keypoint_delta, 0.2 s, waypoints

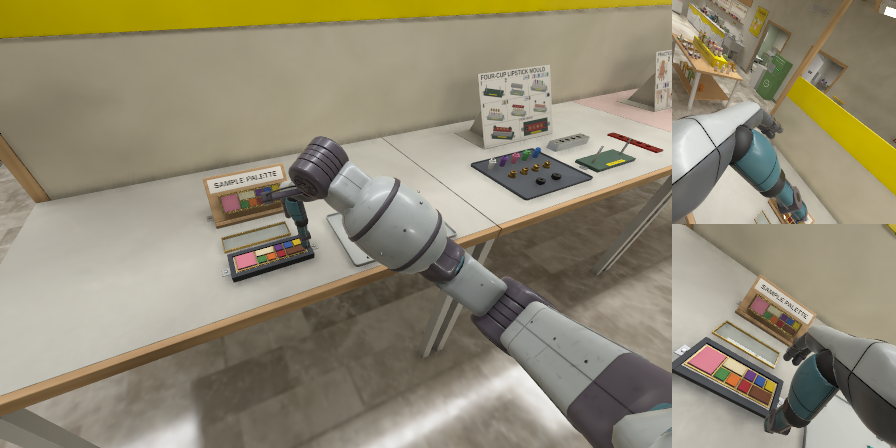R -95 475 555, -1 100 2, -39 -2 92, 102, tips 22 -1 153, 29 120 155, 6 121 154. L -281 -15 328, 15 44 89, 99 0 -16, 119, tips 21 14 152, 30 -130 154, 6 -130 154. Head -23 40. Camera 565, 0 65 76, 100 0 0

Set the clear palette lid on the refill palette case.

R488499495480508542495487505t500511500i500490500m500490500 L500500500t500500500i500500500m500500500
